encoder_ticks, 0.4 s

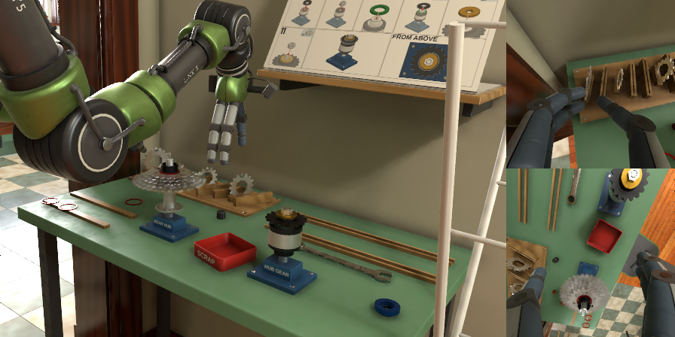R joints -23 21 99 10 -81 167, 584 13 200, 0 0 -100, -79 -61 0, 126, tips 0 -75 146, 12 74 147, -12 74 147. L joints 42 17 75 55 -89 31, 611 491 90, 72 7 -69, 2 -100 -8, 16, tips 0 17 146, 12 -16 146, -12 -16 147. Torso joints 733. Base. Camera 50 -757 435, 58 76 -28, 80 -60 5
1787,2282,3174,2158,1131,3947,126,0,-75,146,12,74,147,-12,74,147,2521,2240,2898,2672,1037,2395,16,0,17,146,12,-16,146,-12,-16,147,733,0,0,2048

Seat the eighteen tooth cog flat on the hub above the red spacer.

1787,2282,3174,2158,1131,3947,126,0,-75,146,12,74,147,-12,74,147,2535,2256,2861,2684,1037,2350,16,0,17,146,12,-16,146,-12,-16,147,733,0,0,2048
